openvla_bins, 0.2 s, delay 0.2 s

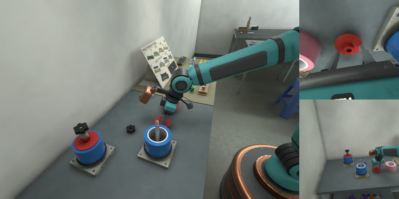R 70 92 708, -27 76 59, -18 56 -81, 62. Camera 527, -5 -82 -56

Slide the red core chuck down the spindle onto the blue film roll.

128 128 128 128 128 128 144
